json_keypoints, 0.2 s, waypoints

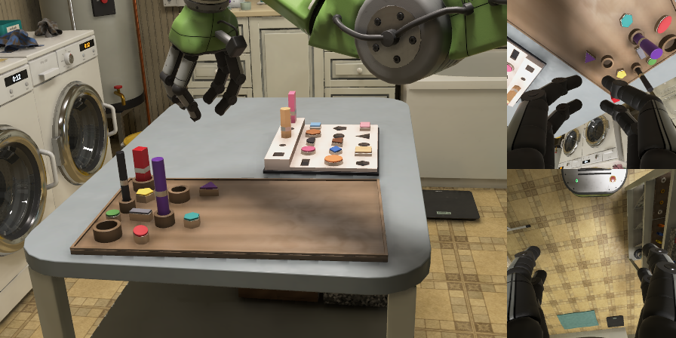R 388 -28 127, 0 0 -100, 0 100 0, 126, tips 18 -74 147, 18 74 147, -18 74 147, -18 -74 147. L 276 615 162, 17 21 -96, -79 61 -1, 24, tips 19 20 147, 18 -20 147, -18 -21 147, -18 20 147. Base. Camera -523 235 401, 87 33 -37, 34 -94 -5
{"right": {"points": [388.1, -28.1, 247.0, 387.7, -101.2, 127.1, 387.8, 44.9, 127.0], "thumb": [18.4, -73.8, 146.7], "index": [18.4, 73.6, 146.7], "middle": [-18.4, 73.6, 146.7], "ring": [-18.4, -73.6, 146.7]}, "left": {"points": [255.6, 589.9, 277.3, 258.5, 628.6, 161.6, 293.7, 601.4, 161.9], "thumb": [18.7, 20.2, 146.9], "index": [18.4, -20.2, 146.7], "middle": [-18.4, -20.6, 146.7], "ring": [-18.4, 20.4, 146.6]}, "base": [0.0, 0.0, 0.000]}

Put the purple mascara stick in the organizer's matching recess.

{"right": {"points": [387.8, -28.2, 247.1, 387.7, -101.2, 127.1, 387.7, 44.9, 127.1]}, "left": {"points": [205.7, 614.3, 268.6, 201.9, 650.5, 152.2, 240.1, 627.9, 152.3], "thumb": [18.7, 19.7, 146.4], "index": [18.4, -20.5, 146.4], "middle": [-18.4, -20.5, 146.5], "ring": [-18.4, 20.2, 146.7]}, "base": [0.0, 0.1, 0.000]}
